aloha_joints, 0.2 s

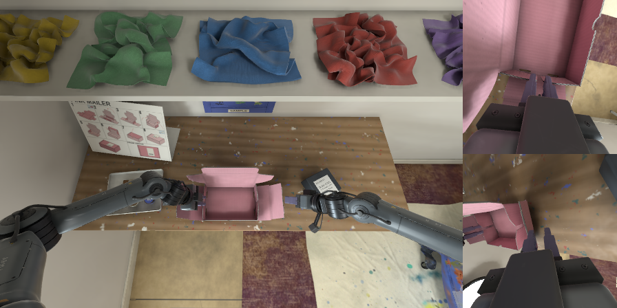R joints 35 68 -88 108 -22 -9 112, 329 -245 117, 20 47 -86, -1 -88 -48, 20. L joints 38 44 -84 98 -45 -23 33, 331 129 77, 0 -35 -94, -100 0 0, 18. Torso joints 729. Base. Camera 216 0 936, 36 0 -93, 0 -100 0
[0.658, 0.767, -1.461, 1.710, -0.786, -0.399, 0.582, 0.19, 0.617, 1.186, -1.534, 1.884, -0.383, -0.160, 1.949, 0.21, 0.729, 0.000, 0.000, 0.000]

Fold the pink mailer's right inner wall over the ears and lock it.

[0.653, 0.759, -1.466, 1.694, -0.778, -0.399, 0.574, 0.20, 0.566, 1.107, -1.589, 1.718, -0.219, 0.052, 1.900, 0.21, 0.730, 0.000, 0.000, 0.000]
